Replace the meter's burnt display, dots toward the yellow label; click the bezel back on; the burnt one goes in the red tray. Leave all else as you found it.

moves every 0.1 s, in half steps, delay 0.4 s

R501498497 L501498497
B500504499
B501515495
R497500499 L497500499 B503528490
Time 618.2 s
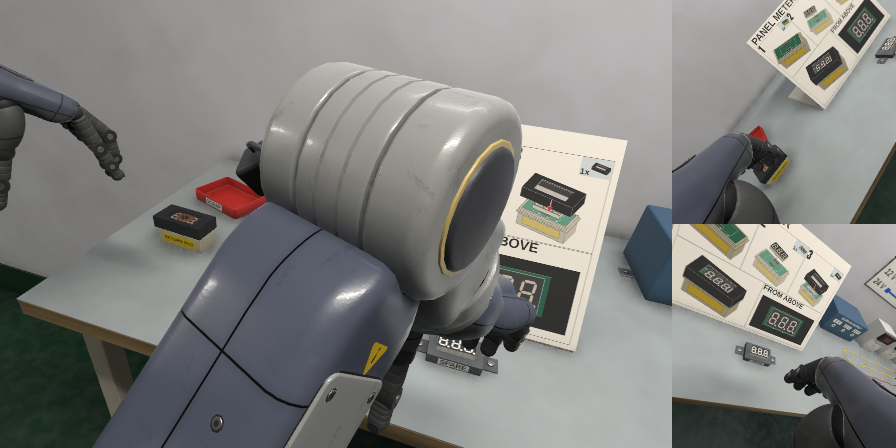C532 R526568308500600500568500574096t515488623i521606624m504606625r487607622l472604602e473571248 L431558357500600499433499426096t515512623i521394624m504394625r487393622l472396602e366559307

B505539487
B505546486
B505548485
L499498496 B505543486
R502498493 B504534488
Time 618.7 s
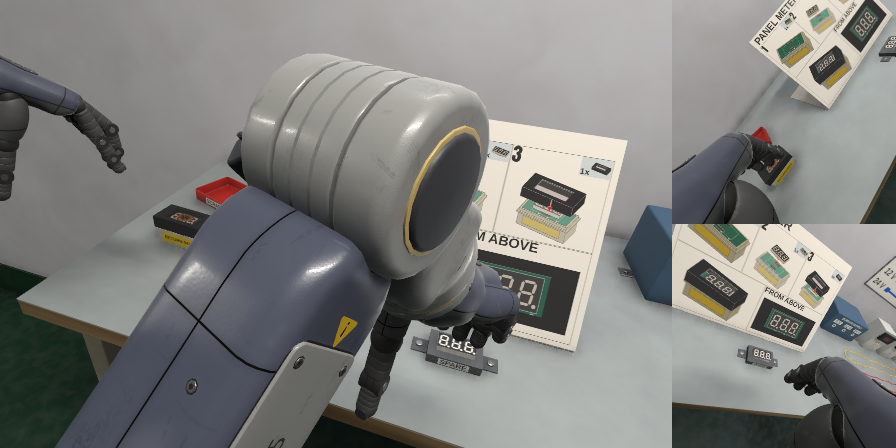C532 R522568313500600500569500572096t515488623i521606624m504606625r487607622l472604602e466571256 L428557365500600500431499428096t515512623i521394624m504394625r487393622l472396602e361559317

B502522492
hold
hold
hold
hold
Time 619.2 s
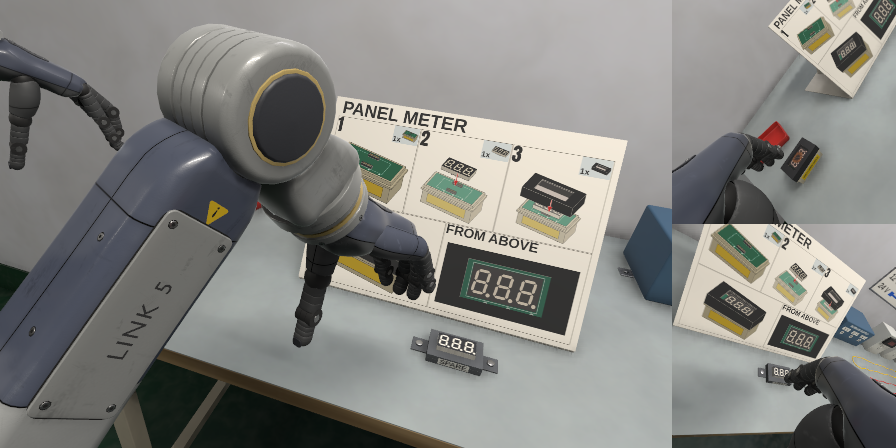C532 R512569327500600499573500569096t515488623i521606624m504606625r487607622l472604602e455571271 L420558383500600499427499431096t515512623i521394624m504394625r487393622l472396602e352558337

hold
hold
hold
hold
hold
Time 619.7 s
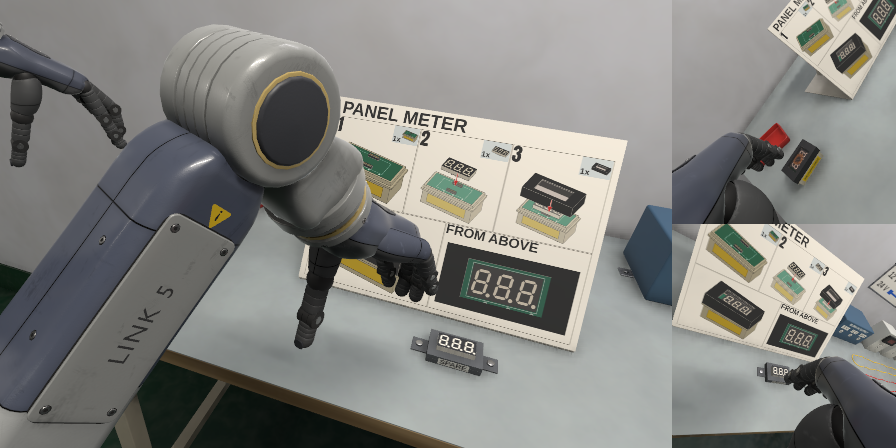C532 R512568326500600500573500569096t515488623i521606624m504606625r487607622l472604602e455571270 L421558382500600499427499431096t515512623i521394624m504394625r487393622l472396602e352559337

hold
R497498499505500502500t500505501i500496501m500495500r500495500l500497502 L503502501500498500500t500495501i500504501m500505500r500505500l500503502
R496500501510500509500t500512501i500488501m500488500r500488500l500491505 L506506506t500489501i500512501m500512500r500512500l500509505
R497506503516500516500t500512501i500487501m500488500r500488500 L515510514500494500500t500488501i500513501m500512500r500512500
R495512504524500519500t500513500i500489500m500488500r500488500l501491504 L522514522502490499500t500487500i500511500m500512500r500512500l501509504
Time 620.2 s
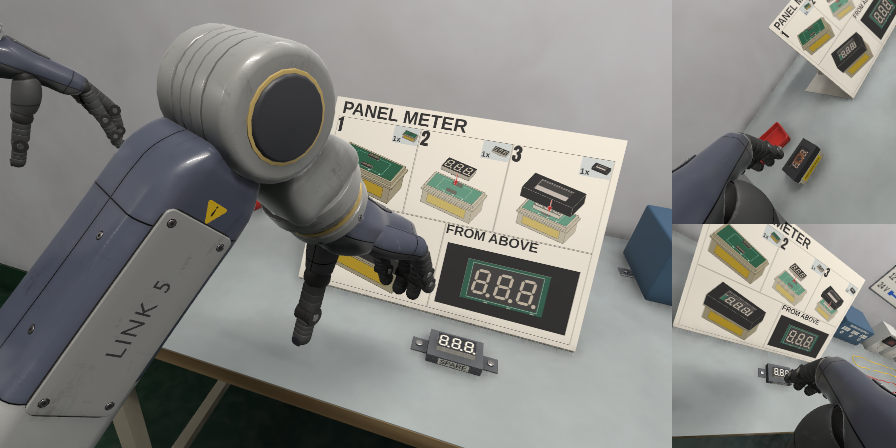C532 R512568326500600500573500569096t515488623i521606624m504606625r487607622l472604602e454571271 L421558382500600499427499431096t515512623i521394624m504394625r487393622l472396602e352559337

R495516504527500522500t500512500i500489500m500488500r500488500l501490503 L530520530502490499500t500495501i500501500m500501500r500506500
R495516504528500524500t500505500i500498500m500498500r500494500l501494502 L534526537500488500500t501480500i500509501m500506500r500505500l500505502
R495516504528500526500t501520499i500489500m500494500r500495500l500494501 L537528538502486499500t500496500i500501500m500501500l500503501
R495518504528500524500t500501500i500500499m500499500 L537530538502484499500t501481498i500510500m500506500r500502500e524502519
R495520504528500524500t501517498i500491499m500493499 L537530538502484499500t499507499i500499499m500502500
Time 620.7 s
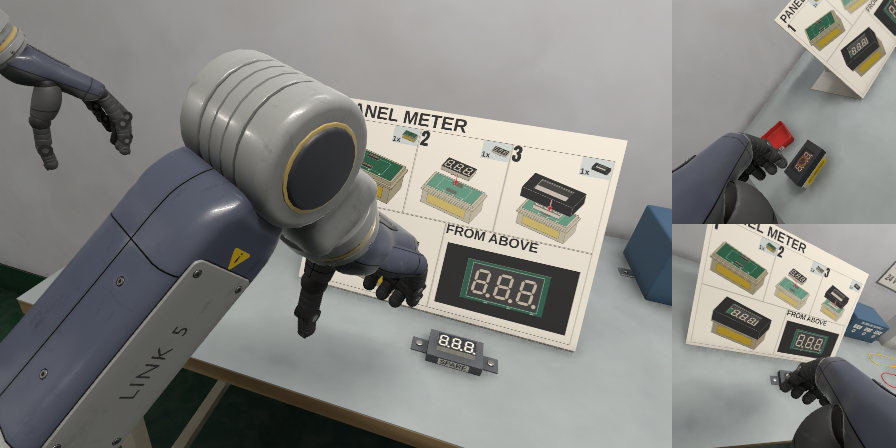C532 R510571328485597517573499569068t515506624i521588626m504589625r488589622l473592608e454573269 L426561388500600499432500427072t515496625i521409626m504409625r488409622l473407608e356560340

R494520502528500524500t499493500i500501500m500498500e488514479 L535528539502486499500
R492518503528502524500e486512477 L536530536502486499500
R493520505528500524500e490516476 L535532534502486499500t500505500i500499500
R494522506528500524500t500496500e492516477 L533536533502486499500
R494520506528500524500i500501500e492514477 L530538532502486499500
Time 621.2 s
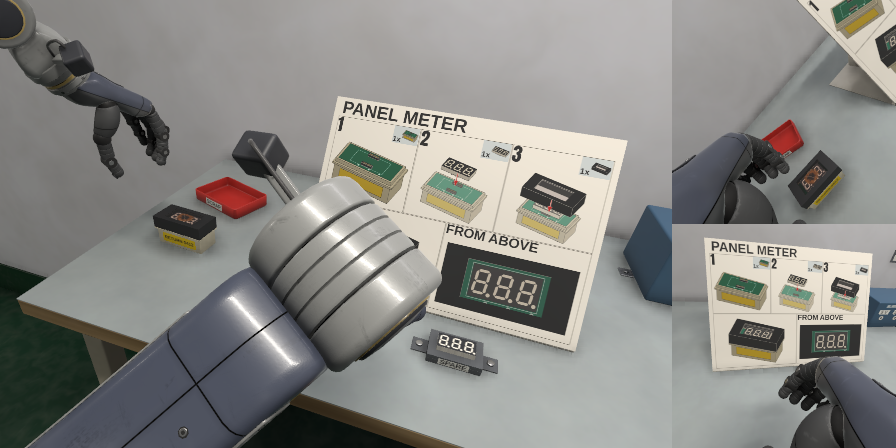C532 R508576331463584541573499569046t516520624i521580625m504583625r488584622l473585609e452577263 L436570399500600499443500418061t515489624i521414625m504413625r488412622l472410609e363560345

R491520505528500524500e490512478 L523538524502488499500
R493518505527500522500 L513532514502490499500
R494512502519500517500 L506522506502494499500
R496508501512500511500 L503514501502496499500
R498504501506500506500 L501506497
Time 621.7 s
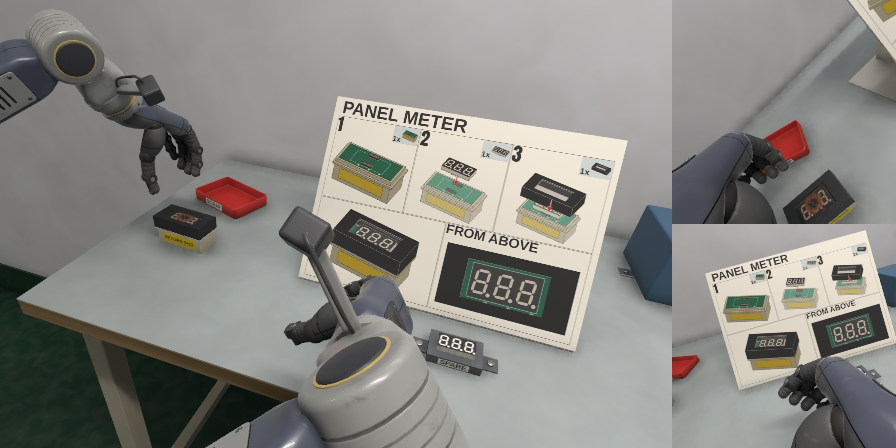C532 R505581334446560560573498568058t515510624i521583626m504583625r488584622l473585609e449581257 L444581409501600500454500411066t515494624i521413625m504413625r488412622l472410609e371563349

R499500498
hold
hold
hold
hold
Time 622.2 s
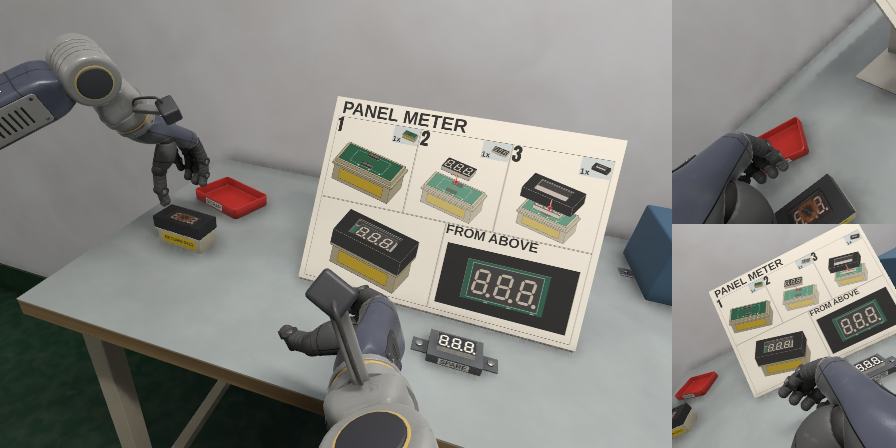C532 R504582335441547565573498568058t515510624i521583626m504583625r488584622l473585609e448583255 L445585410501600501457501410066t515494624i521413625m504413625r488412622l472410609e372565348

R501498496 L499496496
hold
R501498496 L501496496
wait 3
L499510498
L497526499
L497540499501500502500
L497548499
L499544498e500514487
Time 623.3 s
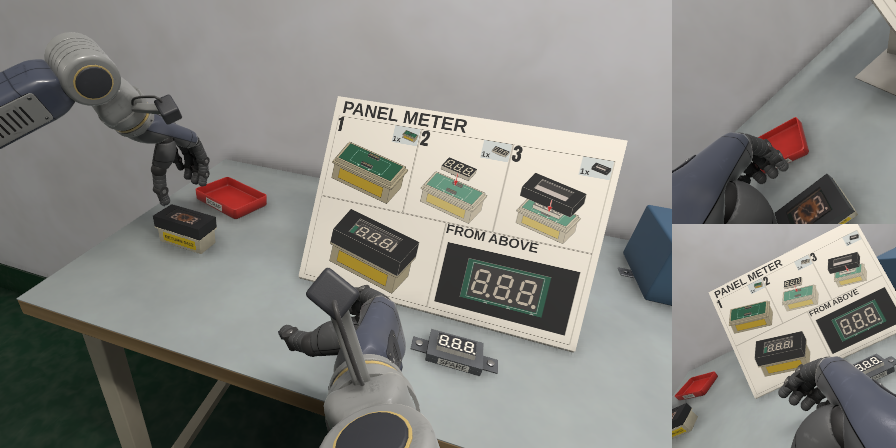C532 R504582335441548565573498568058t515510624i521583626m504583625r488584622l473585609e448583255 L445585410501600501457501410066t515494624i521413625m504413625r488412622l472410609e372565347

L499534498t500495500i500504500m500504500r500504500l500505500
L499526498t500494500i500505500m500505500r500505500l500506500
L501520497i500505500m500505500r500505500l500505500
L501510497t500495500i500505500m500505500r500505500l500505500
Lt500496500i500505500m500505500r500505500l500506500
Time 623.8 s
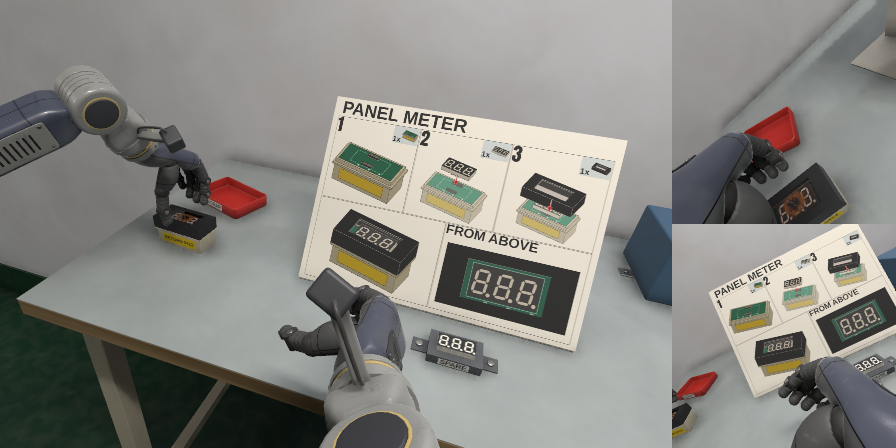C532 R504582335441548565573498568058t515510624i521583626m504583625r488584622l473585609e448583255 L445596410500600501457501410066t515494624i521413625m504413625r488412622l472410609e372570343

Lt500496500i500505500m500505500r500505500
Lt500496500i500505500m500505500r500505500l500505500
Lt500496500i500505500m500505500r500505500l500505500
L499498498t500501500i500502500m500505500r500505500l500505500
Lt500493499i500504499m500502499r500506500
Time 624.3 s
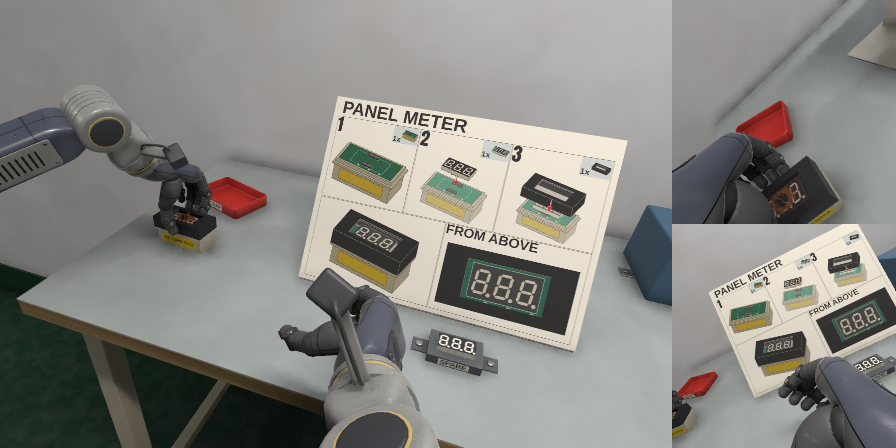C532 R504582335441548565573498568058t515510624i521583626m504583625r488584622l473585609e448583254 L445600410500600501457501410050t515486624i521421625m504421625r488420622l473421609e372571342

Lt502475495i500512498m500505498r500504500
Lt504459487i499520495m500509497r500505499
Lt504455484i499523494m500511497r500507498
Lt504456483i499525493m500514496l500501500
Li500526493l500502500
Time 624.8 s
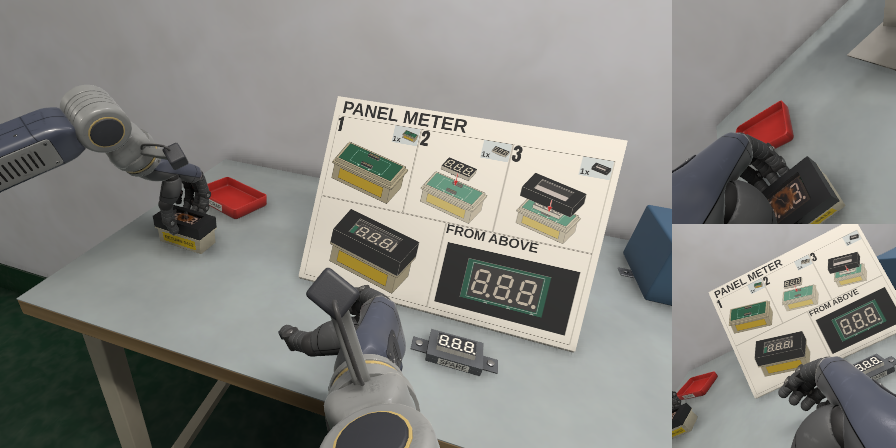C532 R504582335441548565573498568058t515510624i521583626m504583625r488584622l473585609e448583254 L445600410500600501457501410044t515484624i521425625m504425625r488427622l472427609e372571342

L499496498t503456483
R497502499505500502500 L499488498
R496504501509500507500 L501478496
R492510503516500516500 L506462492500502500500
R489514506522500520500 L510450486500506500500
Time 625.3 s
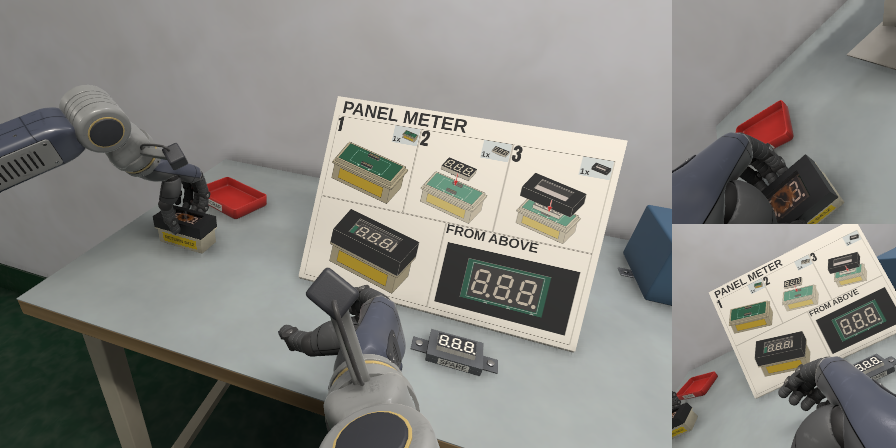C532 R504582335441548565573498568058t515510624i521583626m504583625r488584622l473585609e448583254 L445600410500600501457501410041t516482624i521425625m503426625r487427622l472429609e372571342

R490514508525500523500 L520442472500510500500
R489512510528500524500 L528442458500512500500e503476522
R488510513528500524500 L533446450500512500500e505476521
R488506513528500524500 L537452447500512500500t501456483e512480521
R485502512526500525500 L538456446500512500500e518482521
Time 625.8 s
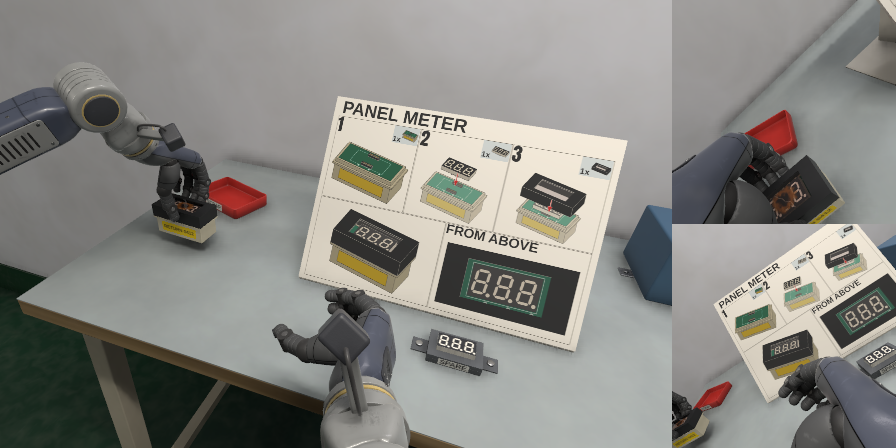C532 R502585338435524572574498568058t515510624i521583626m504583625r488584622l473585609e446583252 L448588406500600501452501412041t516482624i521425625m503426625r487427622l472429609e372568345

R485500512526500525500 L538458446500512500500e520482521
R485498512525500523500 L540460444500512500500
R489496510527500522500 L541460441500514500500
R489492510528500524500 L541462441500514500500
R489492510526500525500 L542462443500512500500
